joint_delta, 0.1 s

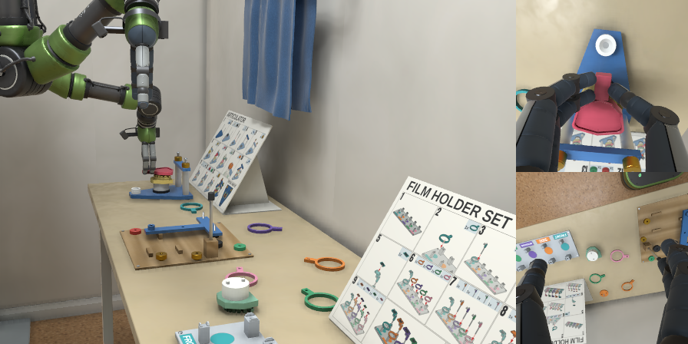R joints 38 -4 135 -35 -105 -138, 302 -470 392, 0 1 -100, 14 99 1, 126, tips 0 -75 146, 12 74 147, -12 74 147. L joints 1 -3 81 -39 -80 -83, 430 293 90, 1 -3 -100, -1 100 -3, 13, tips 0 16 145, 12 -14 147, -12 -14 147. Torso joints 831. Base. Camera 145 -1491 481, 34 91 -22, 94 -35 3

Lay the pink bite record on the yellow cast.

Rt500500500i500500500m500500500 L504499497507510501488t500488495i500510496m500511496 B500500500
